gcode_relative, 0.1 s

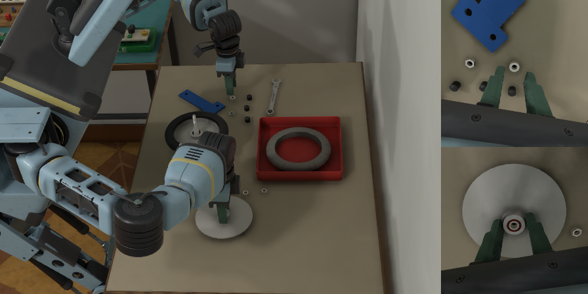R 466 -167 27, 0 0 -100, 1 100 0, 33. L 448 308 46, 1 0 -100, 12 99 0, 28. Base. Camera 679 -1379 1322, -12 74 -66, 99 9 -9

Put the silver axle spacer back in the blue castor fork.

T1 G91 G1 X0.0 Y0.0 Z15.0 A0.0 B0.0 C0.0 S0.5
